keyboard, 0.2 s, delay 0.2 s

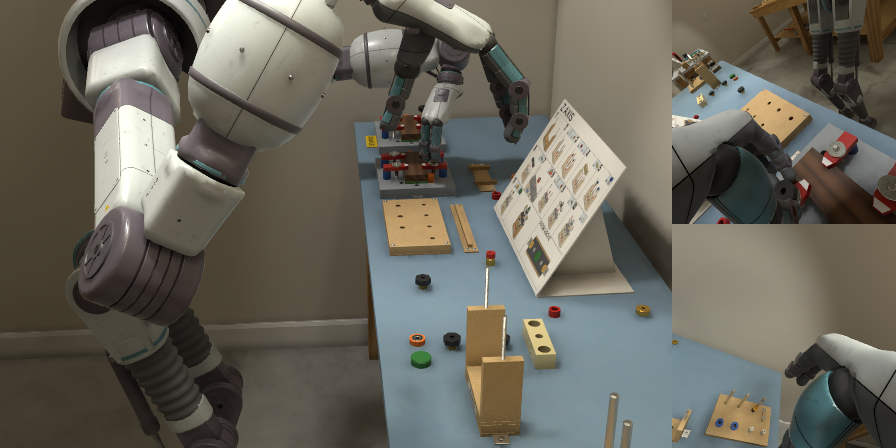R 121 345 1015, 1 100 1, 97 -1 -24, 119, tips 21 -14 152, 30 130 154, 6 130 155. L 213 807 2127, -2 100 4, 29 -3 96, 21, tips 24 -35 153, 34 -77 154, 8 -76 154. Base. Camera 1696, -1 42 91, 100 3 0

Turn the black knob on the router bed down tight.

L> a1 e2 x15
